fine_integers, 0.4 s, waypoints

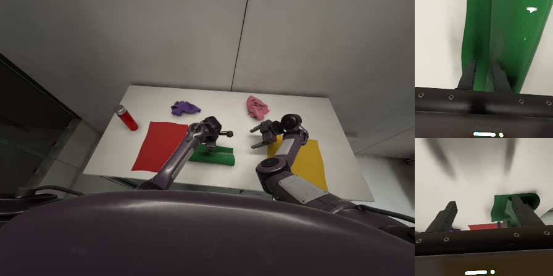R 529 -210 959, 0 57 -82, -100 0 0, 90. L 469 17 931, 0 0 -100, -100 0 0, 26. Base. Head 5 60. Camera 123 5 1640, 50 4 -87, 9 -100 0
52851,-21011,95947,-18724,18761,5898,9041,46857,1682,93135,-22147,22222,15,2581,0,0,0,878,10463

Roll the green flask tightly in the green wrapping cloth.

52862,-21016,95927,-18722,18763,5898,9041,46346,1670,92963,-22154,22234,21,2590,1,-3,-1,898,10453
